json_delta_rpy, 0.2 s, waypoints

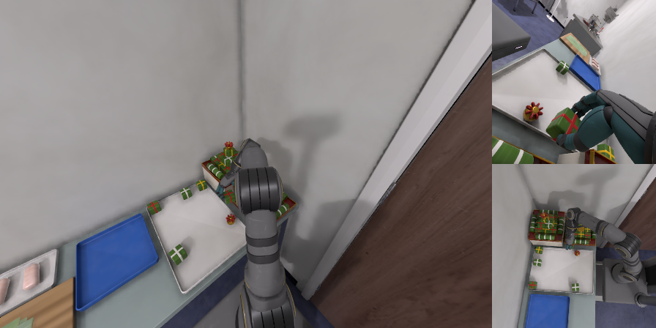R 420 -145 108, 0 0 -100, 23 97 0, 37, tips 13 15 105, 18 64 105, 3 64 105. Base. Camera 7 103 620, 62 -51 -59, -64 -77 0

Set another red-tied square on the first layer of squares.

{"arm": {"position": {"x": -3.7, "y": -30.8, "z": 17.8}, "rotation": {"roll": 0.0, "pitch": 0.0, "yaw": -12.0}, "grip": 0.27, "thumb": {"thumb_x": 1.0, "thumb_y": 15.5, "thumb_z": -3.0}, "index": {"index_x": 0.0, "index_y": -10.0, "index_z": -2.0}, "middle": {"middle_x": 0.2, "middle_y": -6.3, "middle_z": -1.3}}, "base": {"forward": 0.1, "left": 0.0, "turn_left": 0.0}}
